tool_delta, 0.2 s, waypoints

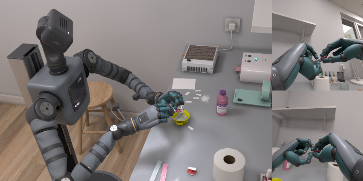R 37 835 968, 80 41 45, 53 -82 -21, 1, tips 15 39 124, 24 56 125, 6 54 125, -10 43 56, -22 42 51. L 65 845 977, 28 14 -95, -47 88 -1, 2, tips 18 -34 106, 18 -57 108, 6 -45 63, -10 -43 56, -22 -42 51. Camera 1041, -7 60 80, 99 11 0

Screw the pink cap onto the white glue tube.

R500500500500499546499t502512496i498492497m500496498r500500500l500500500 L500499501516501502498t501495497i501506497m500500500r500500500l500500500
